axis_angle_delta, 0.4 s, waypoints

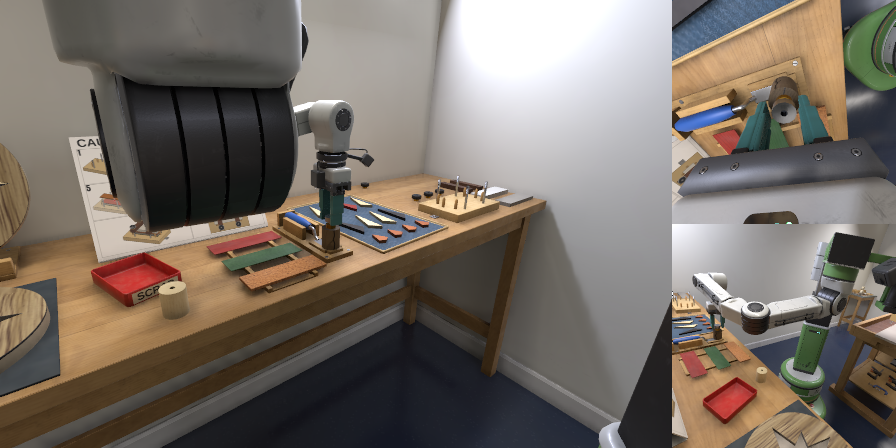R 385 -532 97, 0 0 -100, -71 70 0, 38. Base. Camera 176 213 367, 24 -91 -35, -97 -26 2

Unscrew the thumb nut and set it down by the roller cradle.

position: 0.0 0.0 -0.1; rotation: 0.00 0.00 -1.00 24.9
base: 0.0 0.0 0.0
